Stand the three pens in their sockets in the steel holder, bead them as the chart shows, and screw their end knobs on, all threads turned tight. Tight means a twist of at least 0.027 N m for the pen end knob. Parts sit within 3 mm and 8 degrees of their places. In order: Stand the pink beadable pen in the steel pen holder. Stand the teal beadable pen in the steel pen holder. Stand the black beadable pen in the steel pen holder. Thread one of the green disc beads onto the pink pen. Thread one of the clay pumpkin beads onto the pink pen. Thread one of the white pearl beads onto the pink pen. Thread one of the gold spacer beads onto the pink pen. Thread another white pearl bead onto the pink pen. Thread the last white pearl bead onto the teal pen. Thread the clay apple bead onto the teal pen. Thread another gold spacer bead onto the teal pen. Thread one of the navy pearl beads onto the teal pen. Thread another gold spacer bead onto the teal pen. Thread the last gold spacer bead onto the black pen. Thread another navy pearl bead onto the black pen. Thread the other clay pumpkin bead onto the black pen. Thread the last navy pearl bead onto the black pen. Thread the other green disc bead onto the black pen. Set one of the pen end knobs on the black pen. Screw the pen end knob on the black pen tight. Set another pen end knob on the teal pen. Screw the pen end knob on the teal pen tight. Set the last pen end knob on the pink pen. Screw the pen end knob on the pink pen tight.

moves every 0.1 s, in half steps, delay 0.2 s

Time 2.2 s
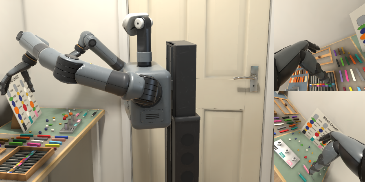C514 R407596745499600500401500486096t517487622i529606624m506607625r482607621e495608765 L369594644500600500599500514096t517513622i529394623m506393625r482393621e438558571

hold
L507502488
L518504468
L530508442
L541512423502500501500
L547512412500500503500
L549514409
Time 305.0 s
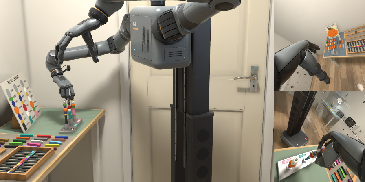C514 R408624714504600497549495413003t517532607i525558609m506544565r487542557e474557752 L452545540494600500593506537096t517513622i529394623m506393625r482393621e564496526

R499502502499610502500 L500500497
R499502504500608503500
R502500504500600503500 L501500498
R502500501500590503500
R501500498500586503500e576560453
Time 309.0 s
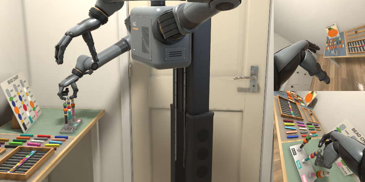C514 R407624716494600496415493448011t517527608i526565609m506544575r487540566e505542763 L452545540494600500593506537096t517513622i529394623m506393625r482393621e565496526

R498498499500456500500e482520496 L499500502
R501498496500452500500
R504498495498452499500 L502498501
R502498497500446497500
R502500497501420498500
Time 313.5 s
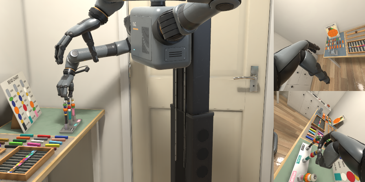C514 R407625716499600495455495411003t516532607i525558609m506545563r487542557e500557757 L452545540494600500593506537096t517513622i529394623m506393625r482393621e564496526

R500498497500588503500
R500496497499588504500e564604397
R500496497499594504500
R502498497500604503500
R504500495501610498500e493582367
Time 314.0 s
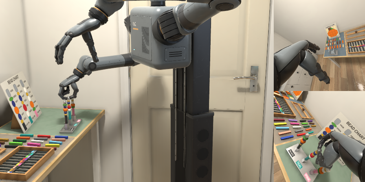C514 R407624717494600497403494477003t516532607i525558609m506545563r487542557e521573743 L452545540494600500593506537096t517513622i529394623m506393625r482393621e564496526

R503500492501610498500e463550422
R502500494501610498500e439534461
R502500497501612498500e417532467
R502500497503602500500e411530460
R501498496503584500500t502505499r500501500 L499500502
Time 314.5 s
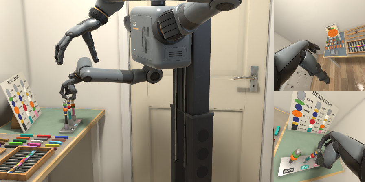C514 R408624717494600502430494571003t516532607i525558609m506545563r487542557e517592716 L452545540494600500593506537096t517513622i529394623m506393625r482393621e564496526

R502496494501556498500t501502500i500498499
R502496494501524498500t500499500i500500499r500499500
R500498497i500501500r500499500
Rt500498500i500502500
Rt500498500i500502500
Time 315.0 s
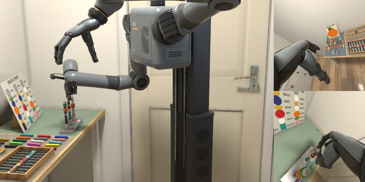C514 R409624716496600506487493599004t516531608i525558609m506545563r486542557e501597705 L452545540494600500593506537096t517513622i529394623m506393625r482393621e564496526

Rt500497500i500503500
Rt500496500i500504500m500500501r500500501
Rt501499500i501504500m500499505r500499505
R501500498m500498507r500498506 L503500500
Rm500499508r500498506
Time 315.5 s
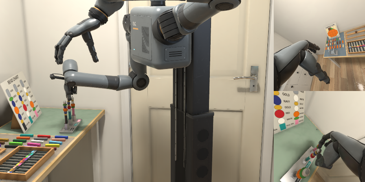C514 R409624716496600506487493599009t516528607i525561609m506545563r487542557e501597705 L452545540494600500593506537096t517513622i529394623m506393625r482393621e564496526

R499500502500474500500m500500506r500500505
R496500502500430500500m500500504r500501504e557476573
R496498505500400500500
R498498506500388500500m500500501 L500498503
R498498503499384502500e568418620 L500498503
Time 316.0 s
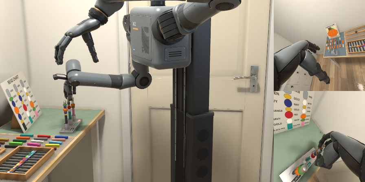C514 R408624716495600506463493593010t517527607i526565609m506544573r487540565e506595712 L452545540494600500593505537096t517513622i529394623m506393625r482393621e565496526

R494498498499382502500 L500500500
R494498495499388502500m500500501e511384624
R495498496499398502500e481370617 L498500499
R497498498499408502500
R497496498497428500500
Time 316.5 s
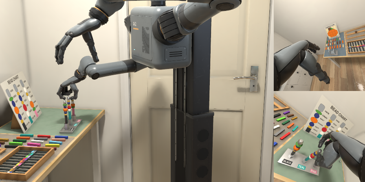C514 R407624717494600501403494522010t517527607i526565609m506544574r487541566e519572744 L453545540494600500593506537096t517513622i529394623m506393625r482393621e564496526

R498496496497444500500e445406546
R500498497497452500500e448426527
R501500498498454499500e433414523
R500500500500452500500e426416516
R498502499500452500500e438448504
